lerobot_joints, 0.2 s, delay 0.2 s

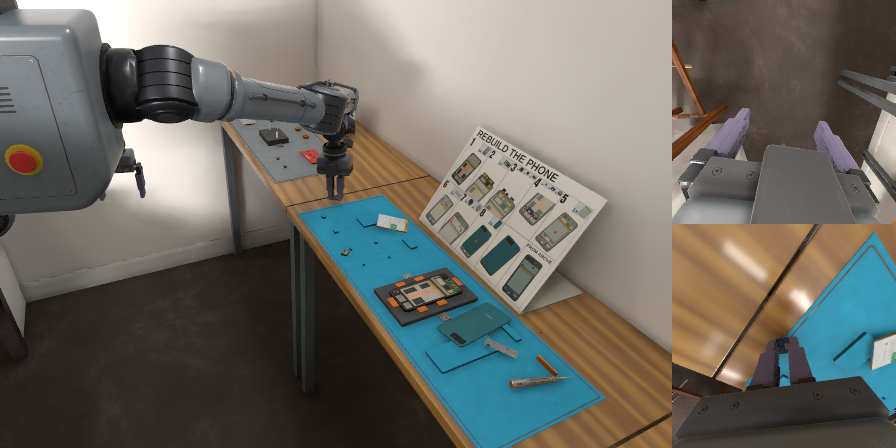R joints 50 61 -56 51 -81 -16 -80, 438 -614 856, -9 -3 -100, -44 -89 7, 17. L joints 22 -7 -41 87 27 -110 15, 464 -22 891, 0 0 -100, 0 -100 0, 94. Torso joints 474. Base. Camera -787 -368 1572, 82 -17 -55, -18 -98 3
{"right_j1.pos": 50.2, "right_j2.pos": 60.5, "right_j3.pos": -55.7, "right_j4.pos": 50.6, "right_j5.pos": -81.2, "right_j6.pos": -16.4, "right_j7.pos": -79.6, "right_grip.pos": 19, "left_j1.pos": 21.6, "left_j2.pos": -7.1, "left_j3.pos": -40.6, "left_j4.pos": 87.0, "left_j5.pos": 26.5, "left_j6.pos": -110.0, "left_j7.pos": 15.2, "left_grip.pos": 100, "t1.pos": 474.2, "forward.pos": 0.0, "left.pos": 0.0, "turn_left.pos": 0.0}

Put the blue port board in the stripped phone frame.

{"right_j1.pos": 30.9, "right_j2.pos": 81.4, "right_j3.pos": -51.6, "right_j4.pos": 79.2, "right_j5.pos": -72.3, "right_j6.pos": -5.6, "right_j7.pos": -38.0, "right_grip.pos": 16, "left_j1.pos": 21.7, "left_j2.pos": -7.1, "left_j3.pos": -40.6, "left_j4.pos": 87.0, "left_j5.pos": 26.5, "left_j6.pos": -110.0, "left_j7.pos": 15.2, "left_grip.pos": 100, "t1.pos": 473.7, "forward.pos": 0.1, "left.pos": 0.0, "turn_left.pos": 0.0}
